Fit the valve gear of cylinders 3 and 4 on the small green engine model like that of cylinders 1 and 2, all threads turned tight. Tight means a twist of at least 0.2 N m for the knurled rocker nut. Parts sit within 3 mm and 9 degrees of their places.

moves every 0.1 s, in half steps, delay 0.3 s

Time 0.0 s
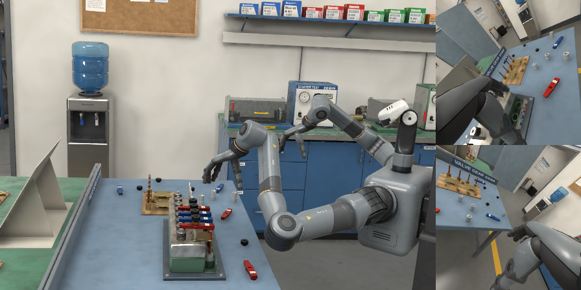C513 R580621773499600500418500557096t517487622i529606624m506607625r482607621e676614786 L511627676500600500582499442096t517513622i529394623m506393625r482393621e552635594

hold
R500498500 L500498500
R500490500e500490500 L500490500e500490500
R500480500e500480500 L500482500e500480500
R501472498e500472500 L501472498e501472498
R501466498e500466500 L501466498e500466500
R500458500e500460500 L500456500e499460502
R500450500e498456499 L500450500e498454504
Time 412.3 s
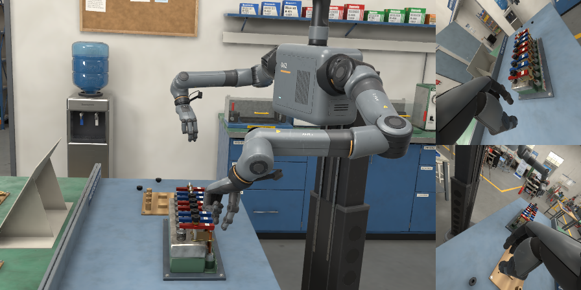C513 R477610779509600504529502404026t517525624i525568625m506568625r487540567e548545806 L506619566487599489566500425013t516474623i525433625m506457574r487460567e611557570

R504492513498496504500e505492503
hold
hold
R500502500500500500500i500501500m500501500
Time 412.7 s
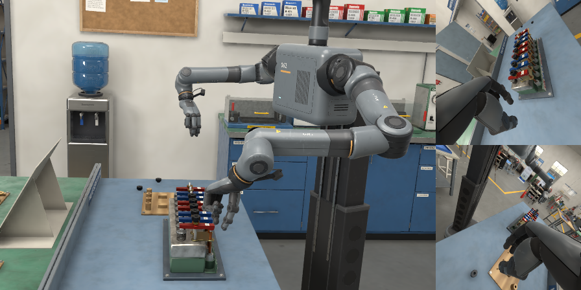C513 R478606786501600501535500406026t517525624i525568625m506568625r487540567e551542807 L506619566487599489566500425013t516474623i525433625m506457574r487460567e611557570

R499508497t500499500i500502500m500502500
R500518496
R501538498
R500560500t500499500
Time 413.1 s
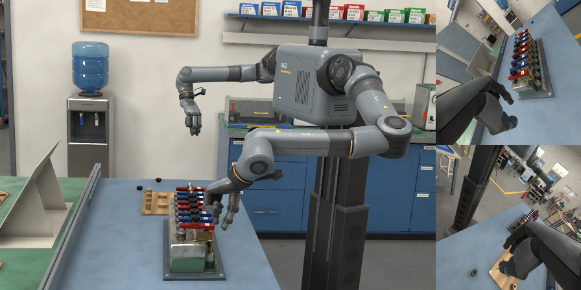C513 R479606786500600500536500407026t517525624i525568625m506568625r487540567e552542807 L506619566487599489566500425013t516474623i525433625m506457574r487460567e611557570

R500580500
R502592501500500500500e483530489
R502600501e480536486
R502602501e478542482
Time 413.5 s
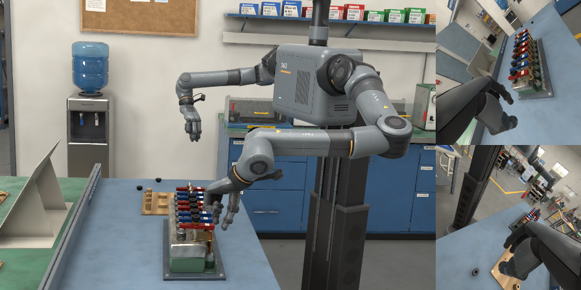C513 R479614786500600500536500407029t517524624i526570625m506570625r487540567e551545806 L506619566487599489566500425013t516474623i525433625m506457574r487460567e611557570

R502598501
R502592501
R500582500
R500572500
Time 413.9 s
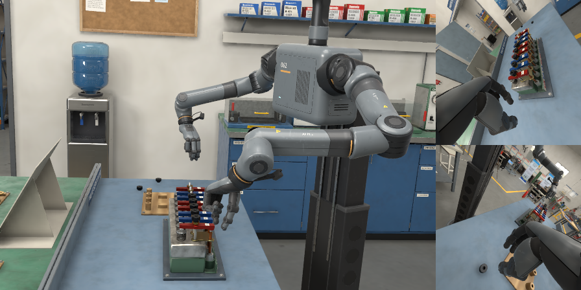C513 R479636786501600499536499407029t517524624i526570625m506570625r487540567e546553803 L506619566487599489566500425013t516474623i525433625m506457574r487460567e611557570

R503558499500498500500
R503544499
R500528500
R500516500
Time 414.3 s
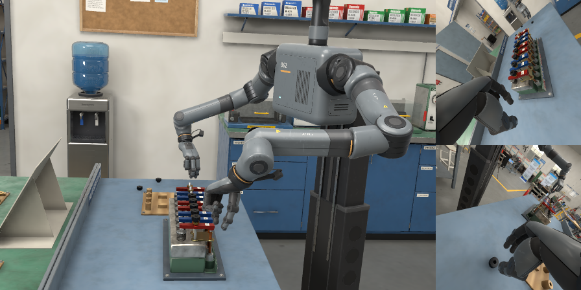C513 R479654786501600499536499407029t517524624i526570625m506570625r487540567e541563798 L506619566487599489566500425013t516474623i525433625m506457574r487460567e611557570

hold
R500502500
hold
hold
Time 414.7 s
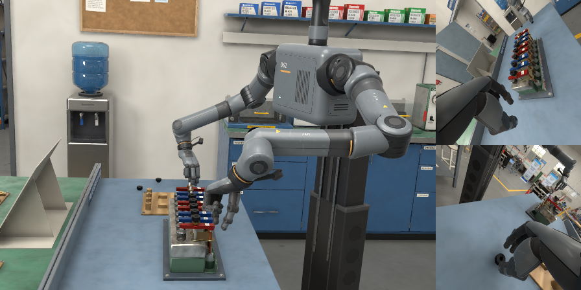C513 R479661786501600499537499407029t517524624i526570625m506570625r487540567e539567795 L506619566487599489566500425013t516474623i525433625m506457574r487460567e611557570

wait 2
R501506503500502500500
R501514503
R501520503
R501524503
R500522500
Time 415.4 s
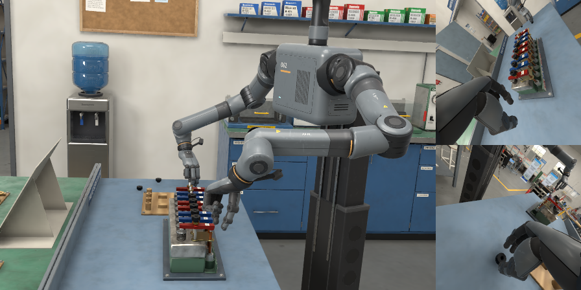C513 R479662786501600499536499407029t517524624i526570625m506570625r487540567e539567794 L506619566487599489566500425013t516474623i525433625m506457574r487460567e611557570

R500514500
hold
hold
hold
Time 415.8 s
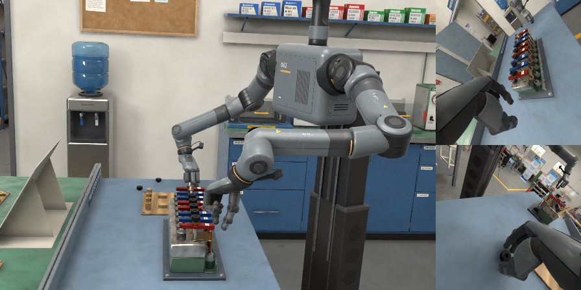C513 R479667786501600499536499407029t517524624i526570625m506570625r487540567e537570792 L506619566487599489566500425013t516474623i525433625m506457574r487460567e611557570

Rt500506500i500495500m500495500
hold
Ri500495500m500495500
Rt500505500i500495500m500495500
Rt500499500i499495500m500499500
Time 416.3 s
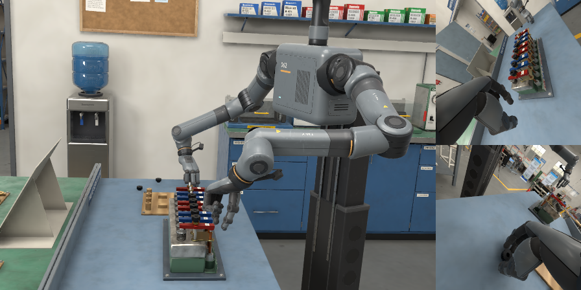C513 R479668786501600499536499407027t517525624i526569625m506569625r487540567e536570792 L506619566487599489566500425013t516474623i525433625m506457574r487460567e611557570

Rt500503499i500499499m500499499
Rt501508498i500498499m500497499r500500498
Rt501512497i500497499m500496498r500500497
R500494500i500496499
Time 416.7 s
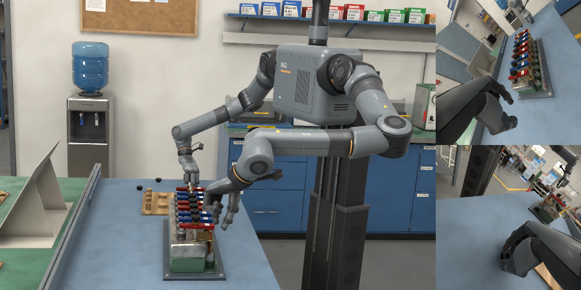C513 R479668786501600499536499407019t517528624i525564625m506564625r487540567e536570792 L506619566487599489566500425013t516474623i525433625m506457574r487460567e611557570

R500486500i500494498m500495498r500500497
R500472500r500500497
R501454498r500500497
R501446480500498500500r500500497
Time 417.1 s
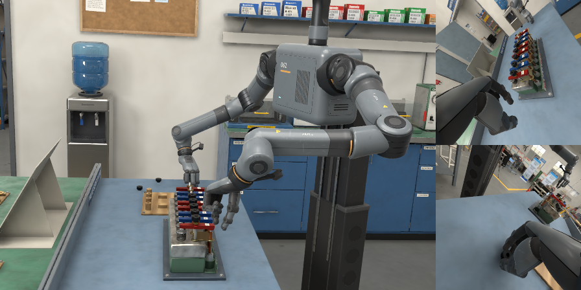C513 R479667786501600499536499407017t517530623i525564625m506564625r487540564e537570792 L506619566487599489566500425013t516474623i525433625m506457574r487460567e611557570

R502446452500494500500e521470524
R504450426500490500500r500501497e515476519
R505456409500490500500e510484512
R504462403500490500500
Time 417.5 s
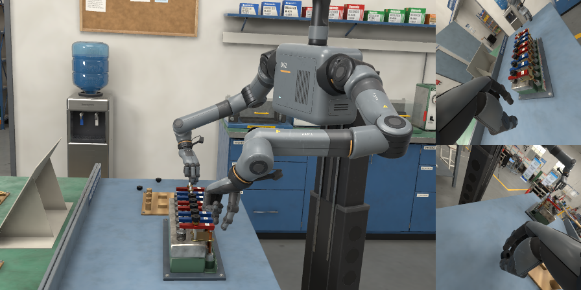C513 R479659785501600500537499407017t517530623i525564624m506564624r487540561e541565796 L506619566487599489566500425013t516474623i525433625m506457574r487460567e611557570

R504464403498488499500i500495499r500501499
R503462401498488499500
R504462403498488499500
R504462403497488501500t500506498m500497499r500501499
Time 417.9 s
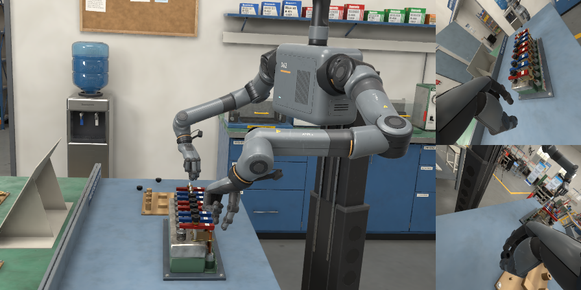C513 R480649767500600501543500410017t517530623i525564624m506564624r487541558e543561799 L506619566487599489566500425013t516474623i525433625m506457574r487460567e611557570

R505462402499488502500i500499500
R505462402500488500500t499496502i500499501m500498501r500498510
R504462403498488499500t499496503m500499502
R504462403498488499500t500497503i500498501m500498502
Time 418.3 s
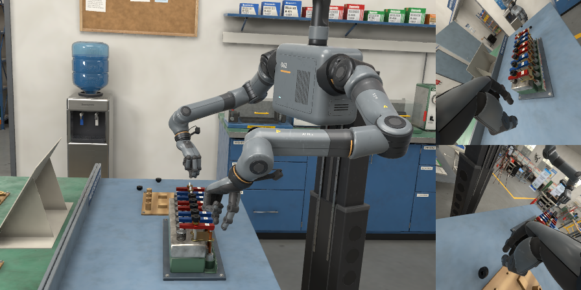C513 R480640745500600500552500414004t518539621i525559623m506559623r487542557e540562798 L506619566487599489566500425013t516474623i525433625m506457574r487460567e611557570

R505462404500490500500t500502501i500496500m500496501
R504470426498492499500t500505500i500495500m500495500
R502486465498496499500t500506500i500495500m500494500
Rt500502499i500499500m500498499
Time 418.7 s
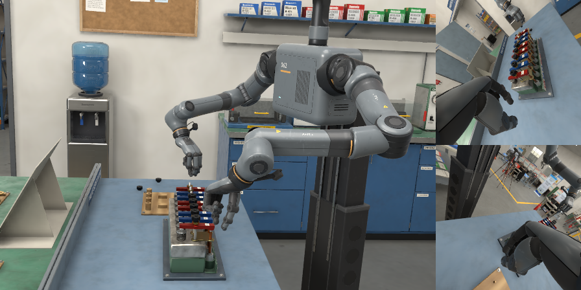C513 R481632724500600500559500420006t517536623i524558625m506558625r487540566e531565794 L506619566487599489566500425013t516474623i525433625m506457574r487460567e611557570

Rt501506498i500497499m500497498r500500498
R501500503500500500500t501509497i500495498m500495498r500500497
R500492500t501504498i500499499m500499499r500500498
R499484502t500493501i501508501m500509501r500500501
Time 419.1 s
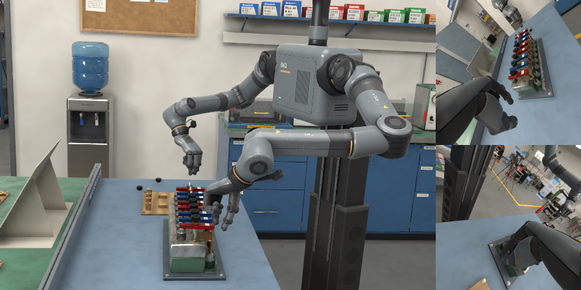C513 R482628714501600500562500422000t517541624i524554625m506552625r487540567e527567790 L506619566488599489566500425013t516474623i525433625m506457574r487460567e611557570

R497494519500504500500t500483501i501515501m500518501
R495512542500510500500t500483501i501515500m500517501r500500502
R491536563500514500500t500488500
R489556575500516500500
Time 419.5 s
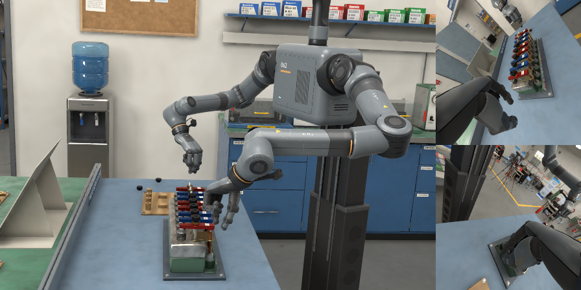C513 R482626714500600500562500422000t517541623i524555624m506553624r487540565e527566791 L506619566487599489566500425013t516474623i525433625m506457574r487460567e611557570

R487566579500518500500
R487566579500518500500t500499500
R488566577500518500500
R490564573499518502500
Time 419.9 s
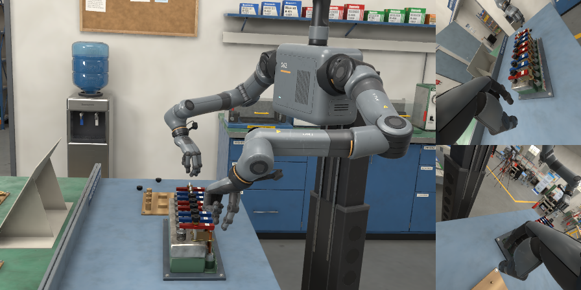C513 R480634726501600500555500416028t517525624i526569624m506569625r487540567e533565794 L506619566487599489566500425013t516474623i525433625m506457574r487460567e611557570

R491558567502516501500
R492552556502512501500
R495548533502508501500
R499544511
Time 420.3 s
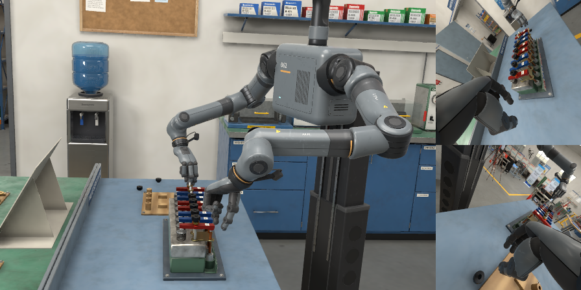C513 R478648743501600499542499409029t517524624i526570624m506570625r487540567e539567795 L506619566487599489566500425013t516474623i525433625m506457574r487460567e611557570

R500532500
R500520500
R500510500
hold
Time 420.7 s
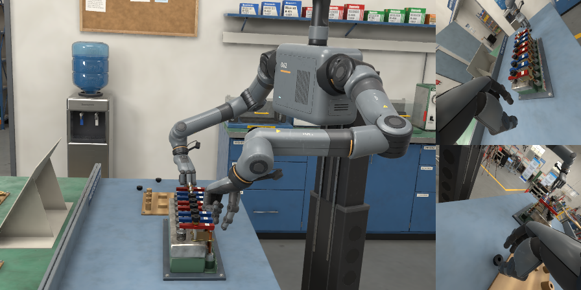C513 R477659751501600500536499407029t517524624i526570624m506570625r487540567e539570792 L506619566487599489566500425013t516474623i525433625m506457574r487460567e611557570

hold
R502506501
R502516501
R503524499
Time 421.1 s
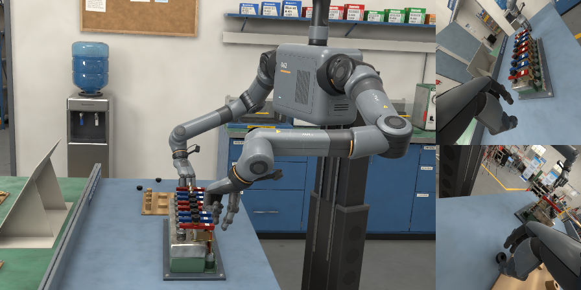C513 R476662751501600500536500407029t517524624i526570624m506570625r487540567e538571791 L506619566487599489566500425013t516474623i525433625m506457574r487460567e611557570

R503528499
R500522500
R500514500
hold
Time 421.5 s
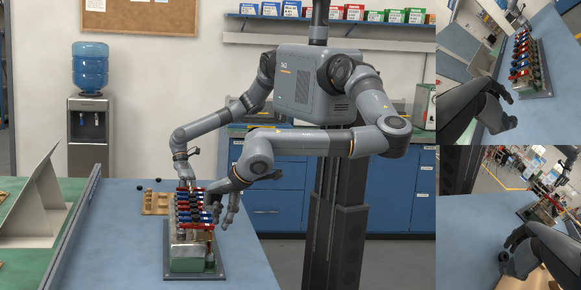C513 R477665751501600500536500407029t517524624i526570624m506570625r487540567e538573790 L506619566487599489566500425013t516474623i525433625m506457574r487460567e611557570

R500502500
hold
hold
Rt500503500i500498500m500497500
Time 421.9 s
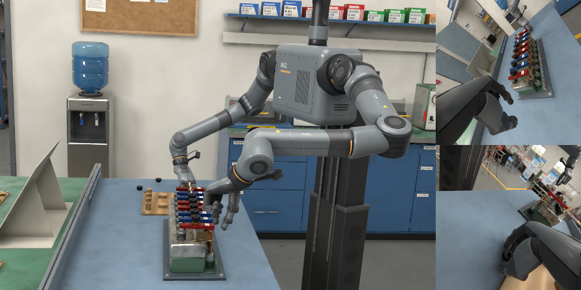C513 R477669751501600500536500407029t517524624i526570624m506570625r487540567e537574788 L506619566487599489566500425013t516474623i525433625m506457574r487460567e611557570

Rt500505500i500496500m500495500
Rt500505500m500495500
Rt500504500i500496500m500495500
Rt500504500i500496500m500494500
Rt500499500i500496500m500499500
Ri500495500
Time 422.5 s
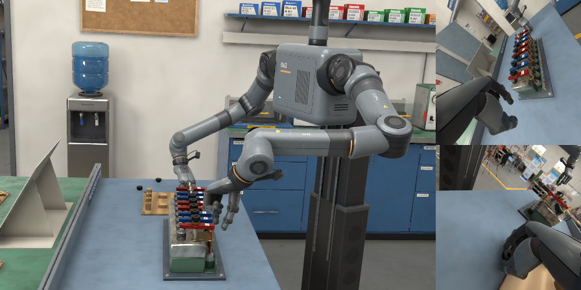C513 R477669751501600500536500407022t517528624i525567624m506566625r487540567e537574788 L506619566487599489566500425013t516474623i525433625m506457574r487460567e611557570

Rt500504499i500499500m500497499
Rt501509498m500495498r500500499
Rt501511498i500499499r500500497
Rt501509498
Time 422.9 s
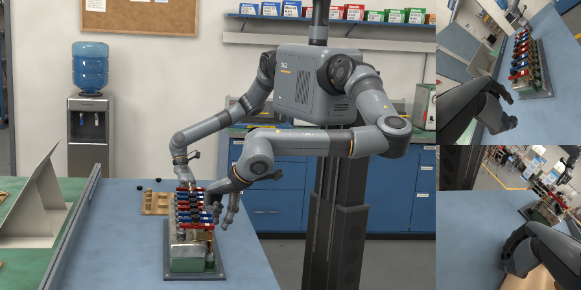C513 R477669751501600500536500407020t517527624i525563625m506564625r487540567e537574788 L506619566487599489566500425013t516474623i525433625m506457574r487460567e611557570

R500500500i500497499m500495498r500500497
Rt500508498r500500497
R500496500r500500497
R500492500r500500497
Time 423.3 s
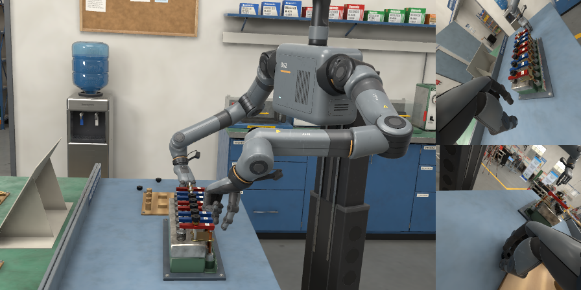C513 R477669751501600500536500407018t517529624i525564625m506563625r487540564e537574788 L506619566487599489566500425013t516474623i525433625m506457574r487460567e611557570

R500486500r500500497
R500480500i500496499
R500480500t500509498r500501498
R500482500m500494498r500501498
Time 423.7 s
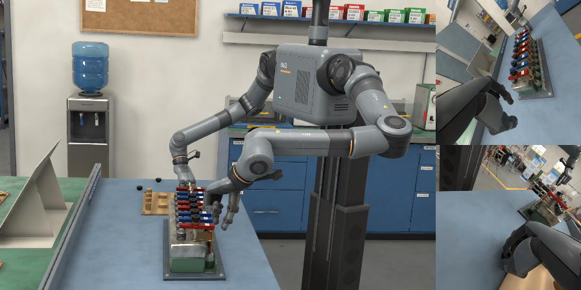C513 R477668751501600500536500407017t517529624i525564625m506563625r487540561e537574789 L506619566487599489566500425013t516474623i525433625m506457574r487460567e611557570

R500488500
R500494500r500501499
hold
Rt501510498r500501499
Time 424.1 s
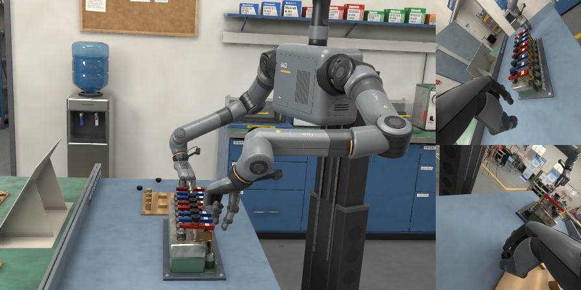C513 R477664751501600500536500407017t517529624i525563624m506563625r487541558e538572790 L506619566487599489566500425013t516474623i525433625m506457574r487460567e611557570

Rr500501499
hold
R500498500i500496499
R500488500
R501476498
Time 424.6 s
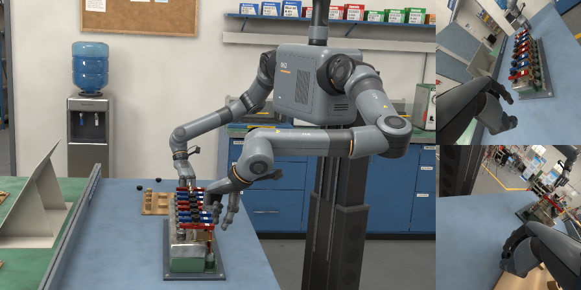C513 R477663751501600500536500407017t517530624i525563624m506563625r486542556e538572791 L506619566487599489566500425013t516474623i525433625m506457574r487460567e611557570

R503456490500498500500
R503440477500496500500
R504436448500492500500
R506440420497486501500
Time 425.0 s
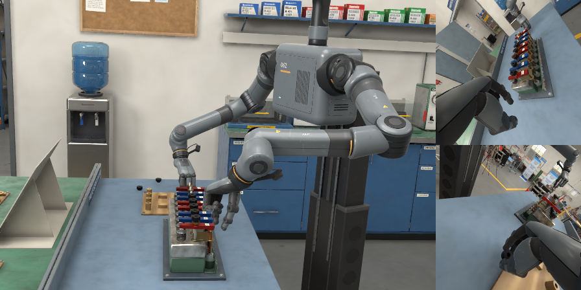C513 R477661751501600500536500407017t517530624i525563625m506563625r486543556e539571792 L506619566488599489566500425013t516474623i525433625m506457574r487460567e611557570

R508442408498484499500
R507442405500484500500
R508444408500486500500
R508442408498486499500
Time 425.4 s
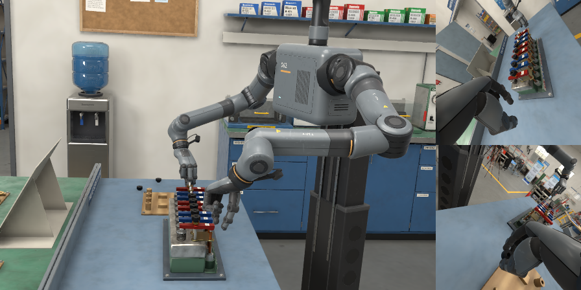C513 R478648741500600500542500409017t517530624i525563625m506563625r486543556e539567794 L506619566487599489566500425013t516474623i525433625m506457574r487460567e611557570

R508442408497484501500
R509442406497484501500
R507442405498486499500
R506442407498484499500
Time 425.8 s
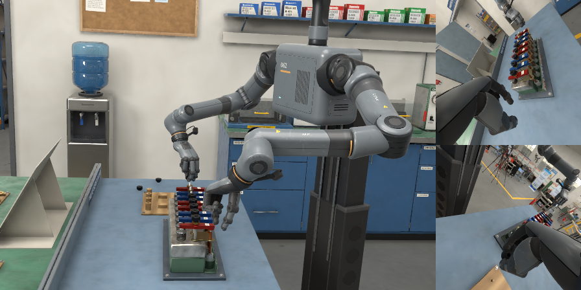C513 R479635720500600500552500415017t517530624i525563625m506563625r486543556e531568791 L506619566487599489566500425013t516474623i525433625m506457574r487460567e611557570

R508442408500484500500
R508442408500486500500
R508442408497486501500
R508442408497484501500
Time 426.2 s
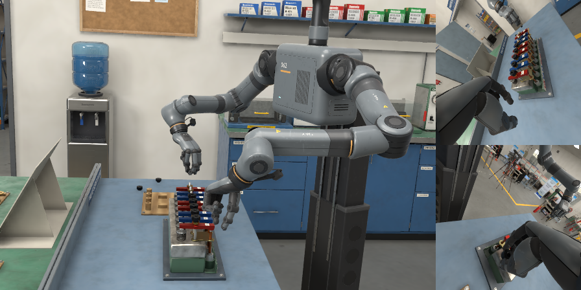C513 R481622700500600499563500422017t517530624i525563625m506563625r486543556e520571784 L506619566487599489566500425013t516474623i525433625m506457574r487460567e611557570

R508442408498484499500
R507452410498486499500
R506492420500488500500
R507536437499490502500
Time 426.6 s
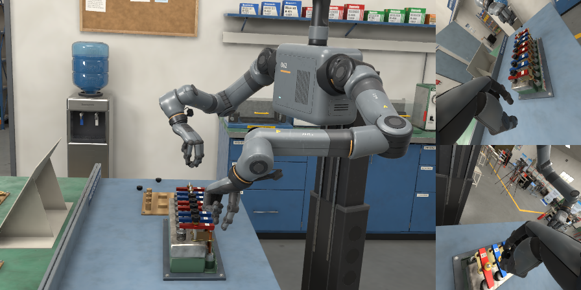C513 R482609679499600499571500430017t517530624i525563625m506563625r486543556e507573770 L506619566487599489566500425013t516474623i525433625m506457574r487460567e611557570

R504564466497494501500
R502574492
R501568503
R500552504
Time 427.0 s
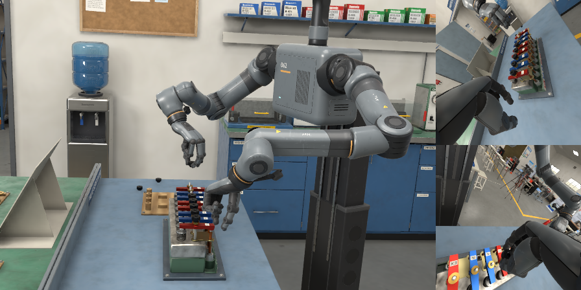C513 R483607662499600499578500437017t517530624i525563625m506563625r486543556e499574754 L506619566488599489566500425013t516474623i525433625m506457574r487460567e611557570

R499532502
R500518500
R501510498
hold
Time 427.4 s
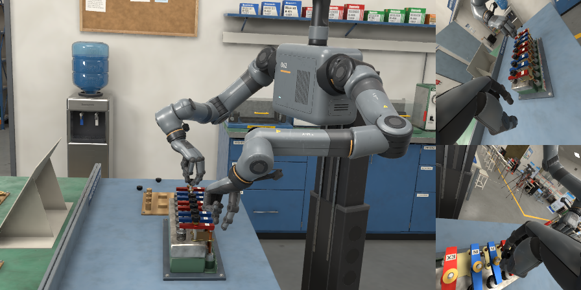C513 R484621661499600498578499438017t517530624i525563625m506563625r486543556e502577753 L506619566487599489566500425013t516474623i525433625m506457574r487460567e611557570

hold
R501500503
hold
hold
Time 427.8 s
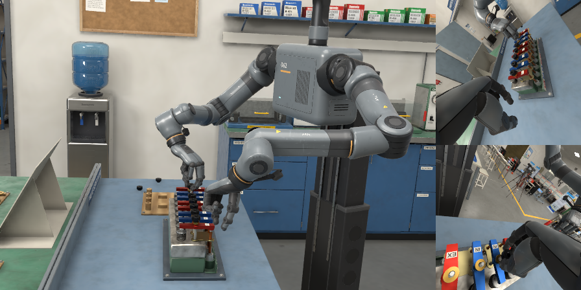C513 R484624661499600498578499438017t517530624i525563625m506563625r486543556e502578753 L506619566487599489566500425013t516474623i525433625m506457574r487460567e611557570

hold
R501504498503500499500
R501510498504500496500
R500512500
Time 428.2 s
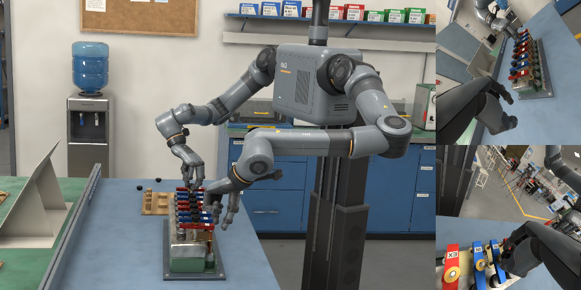C513 R484624661499600498578499438017t517530624i525563625m506563625r486543556e502578753 L506619566487599489566500425013t516474623i525433625m506457574r487460567e611557570

R500512500
R502512501t500510497
R502508501500506500500
R502504501500542500500
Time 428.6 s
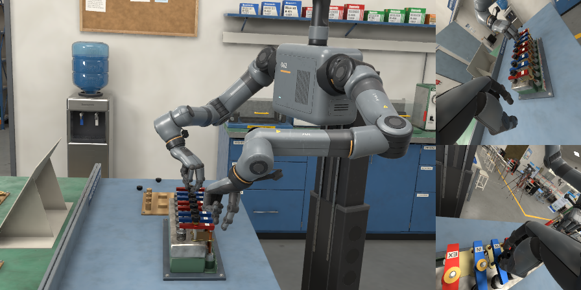C513 R484626661501600500578499438017t517530624i525563625m506563625r486543556e502578752 L506619566487599489566500425013t516474623i525433625m506457574r487460567e611557570

R502504501502578501500
R502504501501596503500e574534553
R502504501499600502500
R500504500500600500500
